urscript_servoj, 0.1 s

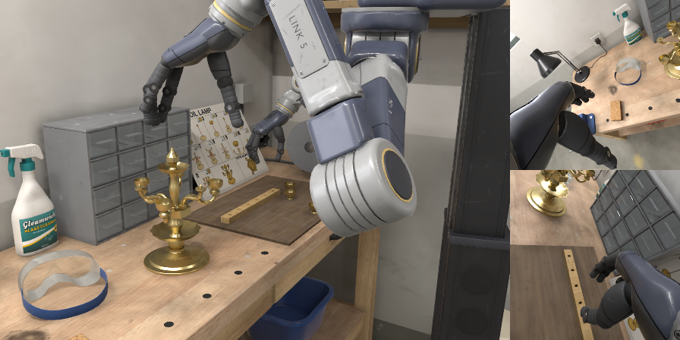R joints 92 83 -111 102 98 -38 -32, 410 -347 170, -1 0 -100, 83 55 -1, 50, tips 14 14 124, 24 80 125, 7 80 125, -10 41 66, -22 40 59. L joints -92 -66 147 123 82 -115 15, 322 373 414, 0 0 -100, -100 0 0, 96, tips 15 12 123, 21 -106 124, 4 -106 125, -13 -107 122, -28 -104 102. Torso joints 760. Base. Camera 47 1016 536, 27 -92 -28, -96 -28 0
servoj([1.6024, 1.4538, -1.9397, 1.7851, 1.7103, -0.6621, -0.5562]) # right
rq_move(121) # right
set_thumb([0.014, 0.014, 0.124]) # right
set_index([0.024, 0.080, 0.125]) # right
set_middle([0.007, 0.080, 0.125]) # right
set_ring([-0.010, 0.041, 0.066]) # right
set_little([-0.022, 0.040, 0.059]) # right
servoj([-1.6057, -1.1602, 2.5620, 2.1508, 1.4282, -2.0010, 0.2686]) # left
rq_move(0) # left
set_thumb([0.015, 0.012, 0.123]) # left
set_index([0.021, -0.106, 0.124]) # left
set_middle([0.004, -0.106, 0.125]) # left
set_ring([-0.013, -0.107, 0.122]) # left
set_little([-0.028, -0.104, 0.102]) # left
set_torso([0.760])
set_base([0.000, 0.000, 0.0000])

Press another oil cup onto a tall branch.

servoj([1.6861, 1.3955, -1.9509, 1.6706, 1.7498, -0.6651, -0.6635]) # right
rq_move(120) # right
set_thumb([0.015, 0.014, 0.124]) # right
set_middle([0.006, 0.079, 0.125]) # right
set_little([-0.021, 0.040, 0.058]) # right
servoj([-1.6049, -1.1574, 2.5597, 2.1524, 1.4253, -1.9998, 0.2671]) # left
